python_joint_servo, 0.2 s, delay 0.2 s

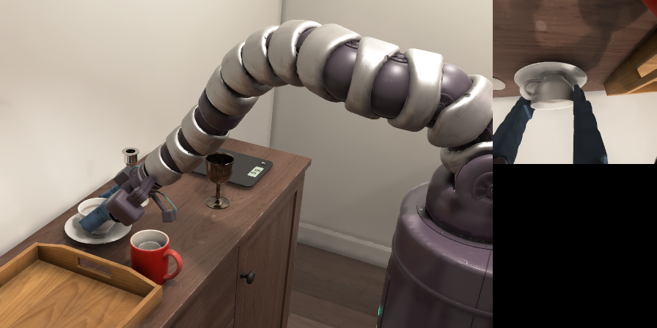R joints -10 28 19 15 96 9 -131, 815 -69 851, 69 18 -70, -26 97 0, 89. Torso joints 333. Camera 19 954 1657, 35 -82 -45, -91 -42 6
arm.servo_j([-0.179, 0.495, 0.325, 0.264, 1.677, 0.152, -2.281])
arm.gripper.move(0.089)
torso.move(0.333)

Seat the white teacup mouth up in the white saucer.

arm.servo_j([-0.177, 0.495, 0.323, 0.264, 1.675, 0.152, -2.276])
arm.gripper.move(0.106)
